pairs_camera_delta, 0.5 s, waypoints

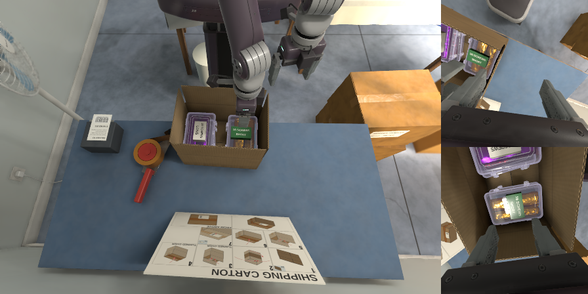R 70 -100 638, 3 35 94, 6 -94 35, 58. L 195 -200 596, 2 38 93, 98 -19 6, 92. Base. Camera 825, -2 -34 -94

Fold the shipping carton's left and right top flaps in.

R: position x=-130 y=+22 z=-27 rotation rx=+0.1 ry=-0.7 rz=+0.4 grip=-9 | L: position x=-67 y=+35 z=+25 rotation rx=+1.7 ry=+4.6 rz=+11.9 | base forward=+0 left=-1 turn_left=+0.1
